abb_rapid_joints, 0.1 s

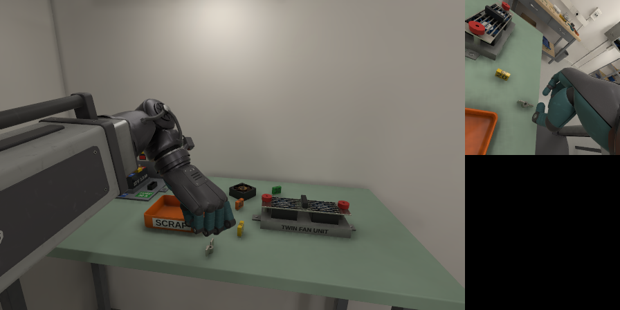R joints -3 99 20 -37 -106 96, 536 -89 892, 1 0 -100, -21 -98 0, 4, tips 17 31 104, 18 64 105, 6 36 86, -8 31 79, -18 32 71. Torso joints 515. Base. Camera 172 -242 1157, 92 27 -27, 29 -96 2
MoveAbsJ [-2.6,98.9,20.1,-37.3,-105.5,96.5], vmax, fine, tool0;
g_MoveTo 4.2;
Set_thumb [17.2,30.9,104.3];
Set_index [18.3,64.1,104.7];
Set_middle [6.1,36.0,86.5];
Set_ring [-8.5,31.2,78.6];
Set_little [-18.1,32.0,70.7];
Set_torso [515.0];
Set_base [0.0,0.0,0.0];

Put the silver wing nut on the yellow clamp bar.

MoveAbsJ [-2.7,98.5,20.8,-37.3,-105.4,96.7], vmax, fine, tool0;
g_MoveTo 4.0;
Set_thumb [17.2,30.5,103.9];
Set_index [18.2,64.8,105.4];
Set_middle [6.9,35.9,86.3];
Set_ring [-8.5,31.0,78.1];
Set_little [-18.4,32.4,70.7];
Set_base [-0.2,0.1,0.0];
